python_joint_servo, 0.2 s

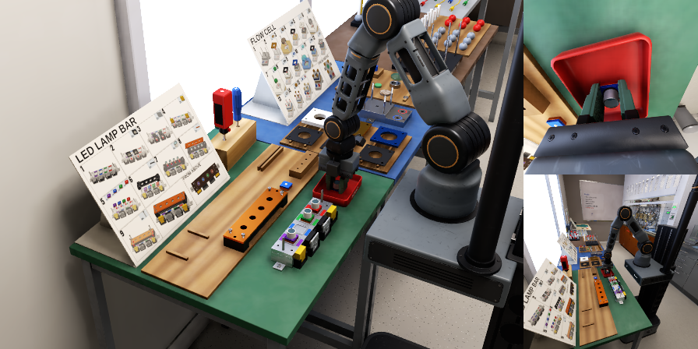R joints 15 34 134 1 12 74, 361 -83 22, 0 0 -100, -100 0 0, 25. Torso joints 586. Base. Camera -155 1264 1029, 40 -72 -56, -87 -48 0
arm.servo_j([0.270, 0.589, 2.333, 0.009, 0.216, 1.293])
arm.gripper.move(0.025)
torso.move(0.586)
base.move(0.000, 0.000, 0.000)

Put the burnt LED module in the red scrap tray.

arm.servo_j([0.269, 0.590, 2.333, 0.006, 0.216, 1.296])
arm.gripper.move(0.038)
